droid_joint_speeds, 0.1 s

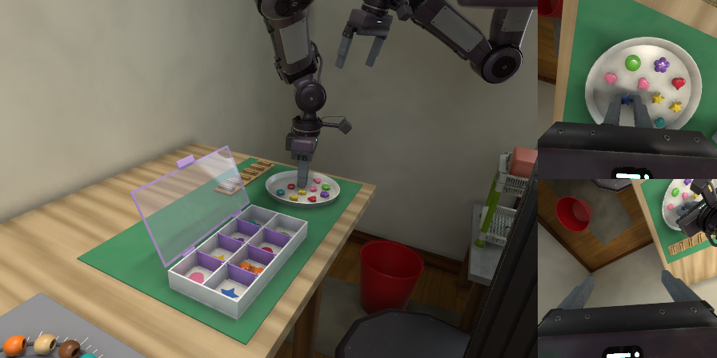R joints 0 13 -34 133 2 -114 50, 377 -74 1066, 26 -4 -97, 25 97 2, 110. L joints 57 31 -103 88 -58 -27 165, 382 137 802, 0 0 -100, -39 92 0, 19. Torso joints 871. Camera -19 819 1169, 54 -73 -42, -79 -61 3

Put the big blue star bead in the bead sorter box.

[0.01, 0.00, -0.01, 0.00, 0.00, -0.01, 0.01, 0.00, 0.12, 0.42, 0.09, 0.47, -0.21, 0.02, 0.02, 1.00, -0.001]
